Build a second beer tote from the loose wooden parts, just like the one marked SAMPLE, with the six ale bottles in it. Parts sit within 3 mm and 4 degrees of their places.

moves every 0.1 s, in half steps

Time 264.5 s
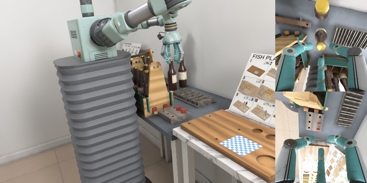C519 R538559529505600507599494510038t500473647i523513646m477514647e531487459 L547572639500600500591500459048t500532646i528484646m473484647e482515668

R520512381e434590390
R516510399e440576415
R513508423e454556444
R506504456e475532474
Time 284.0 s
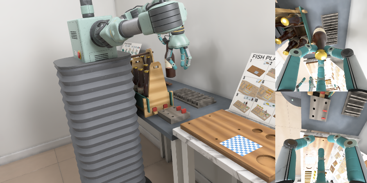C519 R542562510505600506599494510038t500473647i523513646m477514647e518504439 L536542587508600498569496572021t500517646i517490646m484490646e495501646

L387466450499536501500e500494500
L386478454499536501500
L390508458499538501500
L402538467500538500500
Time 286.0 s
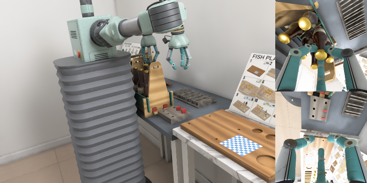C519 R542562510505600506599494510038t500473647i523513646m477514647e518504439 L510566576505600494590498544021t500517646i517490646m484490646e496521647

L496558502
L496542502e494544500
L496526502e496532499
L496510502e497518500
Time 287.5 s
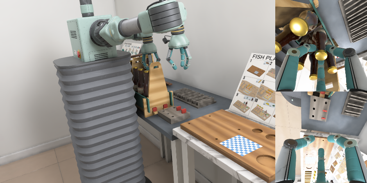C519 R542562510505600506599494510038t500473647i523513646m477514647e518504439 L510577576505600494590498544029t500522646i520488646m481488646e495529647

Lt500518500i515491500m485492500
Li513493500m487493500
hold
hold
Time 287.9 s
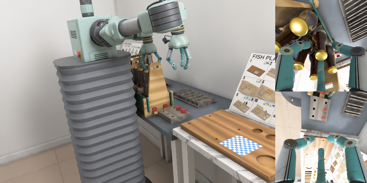C519 R541562510505600506599494510038t500473647i523513646m477514647e518504439 L510577576505600494590498544063t500539647i534480647m466480647e495529647

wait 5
L496494502
L497482503
L497464509
L508446527
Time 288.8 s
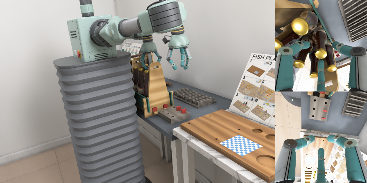C519 R542562510505600506599494510038t500473647i523513646m477514647e518504439 L510574576505600494590498544064t500540647i535480646m465480647e495527648

L519436552
L536452578
L545478598
L550504609
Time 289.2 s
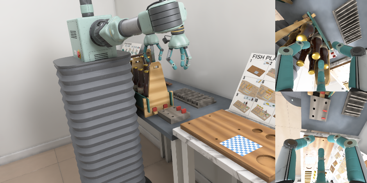C519 R541562510505600506599494510038t500473647i523513646m477514647e518504439 L516566588505600494590498544064t500540646i535480646m465480647e490520657

L552518611
L550528609501500501500
L549532608
L548534609
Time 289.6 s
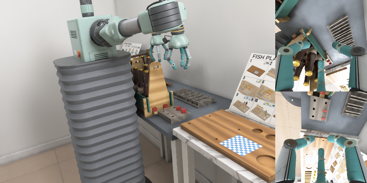C519 R542562510505600506599494510038t500473647i523513646m477514647e518504439 L526570609504600494590499544064t500540646i535480646m465480647e482520668

L545536609503498500500
L541538611
L536540612504500501500
L531540613
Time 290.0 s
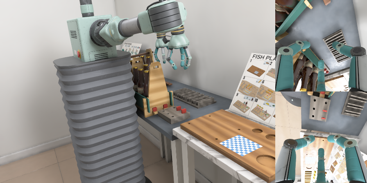C519 R542562510505600506599494510038t500473647i523513646m477514647e518504439 L534577626503600495590499544064t500540646i535480646m465480647e476522674

L524542614
L517544613503500500500
L509548614
L502548613503500500500
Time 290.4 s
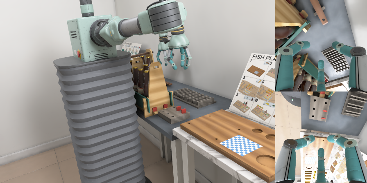C519 R542562510505600506599494510038t500473647i523513646m477514647e518504439 L539586649502600497590500544064t500540646i535480646m465480647e472524678

L494550613503500500500e478526515
L484552612504500501500e476530513
L477554611
L473556607
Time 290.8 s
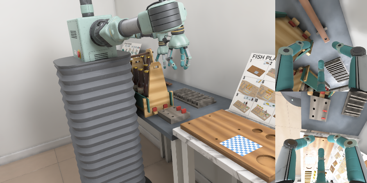C519 R542562510505600506599494510038t500473647i523513646m477514647e518504439 L537596670501600499590500544064t500540646i535480646m465480647e467529681

L465558605503498500500
L458562598
L453562596
L447566590
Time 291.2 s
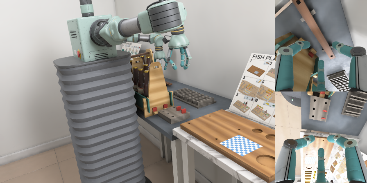C519 R541562510505600506599494510038t500473647i523513646m477514647e518504439 L531608689500600500590500544064t500540646i535480646m465480647e461534683

L447564587
L455554573
L466542559
L479524533
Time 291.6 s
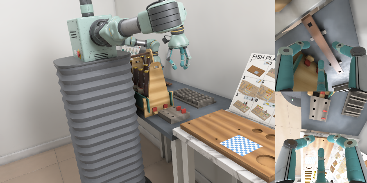C519 R541562511505600506599494510038t500473647i523513646m477514647e518504439 L523618702500600500590500544064t500540646i535480646m465480647e457539685

L489508514
hold
hold
hold
hold
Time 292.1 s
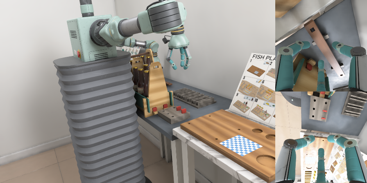C519 R541562510505600506599494510038t500473647i523513646m477514647e518504439 L522620705501600500590500544064t500540646i535480646m465480647e456540685

hold
L500498497
hold
L500498497
L499498499
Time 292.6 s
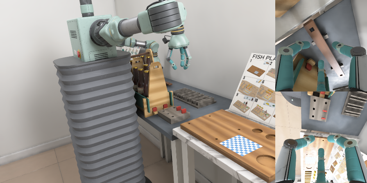C519 R541562510505600506599494510038t500473647i523513646m477514647e518504439 L522620705501600500590500544064t500540646i535480646m465480647e457540684

hold
hold
L493518499
L490538499
L491548497
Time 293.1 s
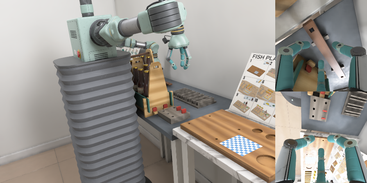C519 R541562510505600506599494510038t500473647i523513646m477514647e518504439 L522622704500600500590500544064t500540646i535480646m465480647e457542684

L497538500
L499524499
L499508499500500500500
hold
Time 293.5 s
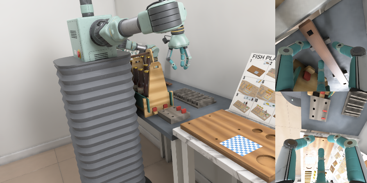C519 R542562510505600506599494510038t500473647i523513646m477514647e518504439 L521629704500600500590500544064t500540646i535480646m465480647e459545681

hold
hold
Lt500492502i493504500m507504500
hold
Lt500491502i493504501m507504501
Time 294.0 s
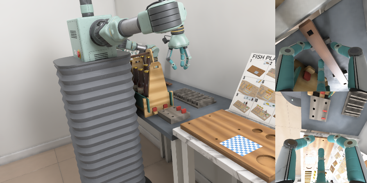C519 R541562510505600506599494510038t500473647i523513646m477514647e518504439 L521629704500600500590500544054t500534648i531483647m470483647e459545681

Lt500488500i493504500m507504500
Lt500487499i494503500
Lt500486497m505503499
Lt500486497i494504499m506505499
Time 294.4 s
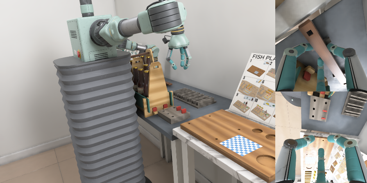C519 R541562510505600506599494510038t500473647i523513646m477514647e518504439 L521629704500600500590500544041t500525649i525483647m475483647e459545681

Lt500485496i493508498m508508498
Lt500485496i493512497m507511497
Li493515496m507514496
Lm506514496
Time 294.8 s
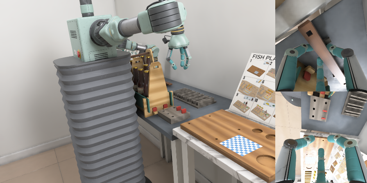C519 R541562510505600506599494510038t500473647i523513646m477514647e518504439 L521629704500600500590500544038t500524650i523483647m478484647e459545681

Li494515496
hold
L497496500
L497476500
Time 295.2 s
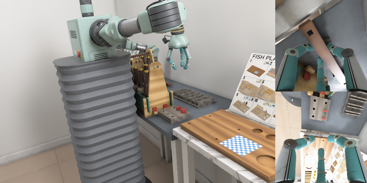C519 R541562510505600506599494510038t500473647i523513646m477514647e518504439 L521629704500600500590500544037t500525650i523485647m478485647e459545681

L499450499
L501420493
L504400484
L508388480
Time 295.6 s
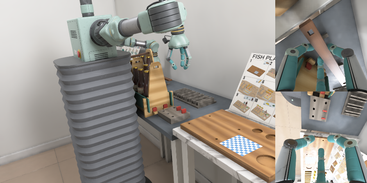C519 R541562511505600506599494510038t500473647i523513646m477514647e518504439 L522617704500600500590500544037t500526651i523486647m478485647e456538685

L512384476
L514384474
L512384473
L512384473
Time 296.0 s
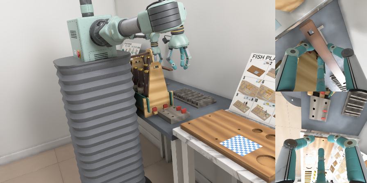C519 R541562510505600506599494510038t500473647i523513646m477514647e518504439 L525596699501600500590499544037t500526651i523486647m478485647e455527688

L511382471
L509384470
L508384469
L508384469
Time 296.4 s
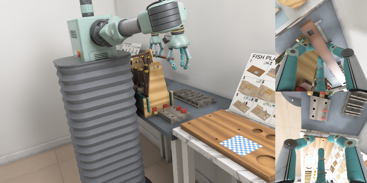C519 R541562510505600506599494510038t500473647i523513646m477514647e518504439 L527576694500600500590499544037t500526651i523486647m478485647e456515689

L508388469
L505406474
L504426479
L501456487
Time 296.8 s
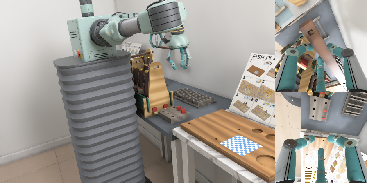C519 R541562510505600506599494510038t500473647i523513646m477514647e518504439 L529558689500600500590500544037t500526651i523486647m478485647e458504687

L498480496
hold
hold
hold
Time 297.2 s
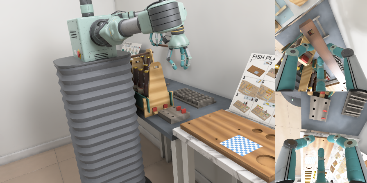C519 R542562510505600506599494510038t500473647i523513646m477514647e518504439 L529556689500600500590500544037t500526651i523486647m478485647e458503686

hold
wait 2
L496498502 B499498500
B496491500
B492481500
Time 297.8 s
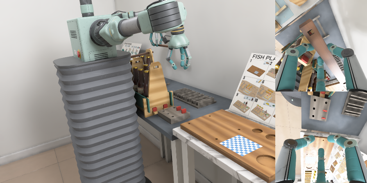C519 R541562510505600506599494510038t500473647i523513646m477514647e518504437 L529557688500600500590500544037t500526651i523486647m478485647e458503685

B487472500
B483463500
B479455500
B477448500
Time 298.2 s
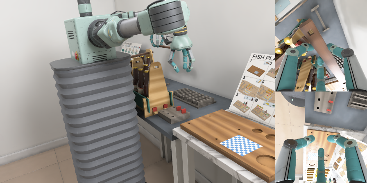C519 R542562496505600506599494510038t500473647i523513646m477514647e518505420 L529556674500600500590500544037t500526651i523486647m478485647e458503668

B475444500
B474441501
B473440501
B473440500
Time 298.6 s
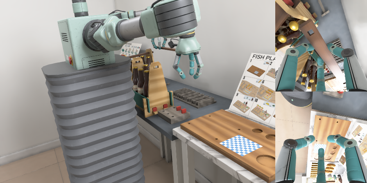C519 R543562465505600506599494510038t500473647i523513646m477514647e520504393 L530556643500600500590500545037t500526651i523486647m478485647e459503641

B474443500
B476446500
B478452500
B481459500
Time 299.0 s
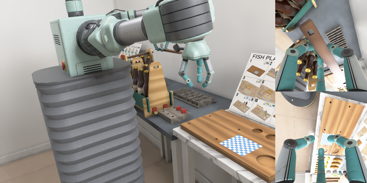C519 R544562438505600507599494510038t500473647i523513646m477514647e521504368 L531556616500600500590500544037t500526651i523486647m478485647e460503615

B485467500
B489475500
B493485500
hold
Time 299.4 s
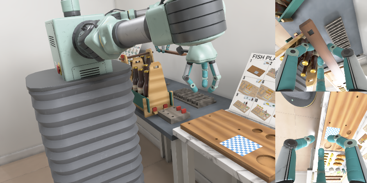C519 R545562426505600507599494510038t500473647i523513646m477514647e522503356 L532556605500600500590500545037t500526651i523486647m478485647e461503602

hold
hold
hold
hold
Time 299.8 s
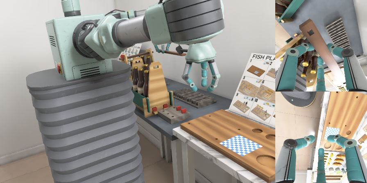C519 R544562427505600506599494510038t500473647i523513646m477514647e521504355 L531557606500600500590500545037t500526651i523486647m478485647e461503602

hold
hold
hold
L497498503500500500500
